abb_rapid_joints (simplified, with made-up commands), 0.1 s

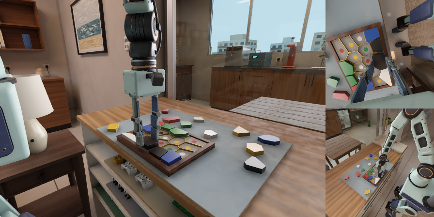R joints 6 33 14 135 -32 14 -55, 357 36 62, 0 0 -100, -100 -2 0, 41. Torso joints 416. Base. Camera 105 -328 271, 62 73 -29, 76 -66 -2
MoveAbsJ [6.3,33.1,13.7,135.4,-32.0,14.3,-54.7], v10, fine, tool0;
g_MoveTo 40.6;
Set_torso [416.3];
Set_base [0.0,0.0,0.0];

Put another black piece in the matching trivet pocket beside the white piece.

MoveAbsJ [4.9,34.4,12.1,135.2,-32.7,12.9,-53.7], v80, fine, tool0;
g_MoveTo 31.5;
Set_base [-0.1,0.0,0.0];
